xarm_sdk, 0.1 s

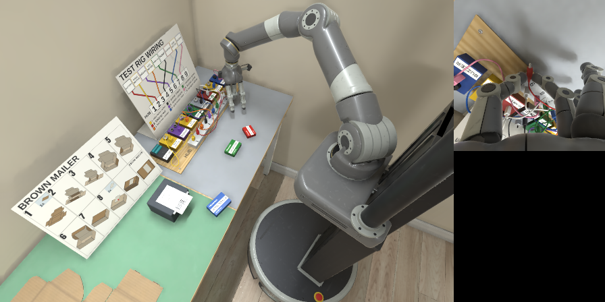R 701 -192 852, 1 0 -100, -86 52 0, 7, tips 0 -16 175, 30 104 171, 0 14 179, -30 111 168. Base. Camera 64 595 1777, 37 -44 -82, -76 -65 0
arm.set_servo_cartesian([701.5, -191.9, 851.5, -179.7, 0.2, -121.2])
arm.set_gripper_position(42)
arm.move_thumb(0.0, -16.5, 175.0)
arm.move_index(30.3, 104.1, 171.5)
arm.move_middle(0.0, 14.3, 178.5)
arm.move_ring(-30.3, 111.1, 168.2)
base.move(0.0, 0.0, 0.0)

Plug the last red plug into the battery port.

arm.set_servo_cartesian([701.7, -191.6, 847.5, -179.8, 0.1, -121.1])
arm.set_gripper_position(0)
arm.move_thumb(0.0, -14.3, 174.9)
arm.move_index(30.3, 109.1, 168.5)
arm.move_middle(0.0, 9.2, 177.5)
arm.move_ring(-30.3, 115.6, 164.2)
